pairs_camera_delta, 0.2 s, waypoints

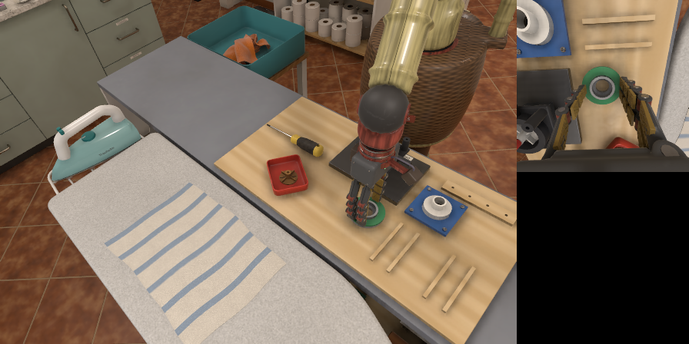R 246 74 828, 13 65 75, -71 59 -39, 64. Camera 747, -12 -65 -75

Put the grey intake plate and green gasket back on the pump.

position x=+0 y=+0 z=+0 grip=-21
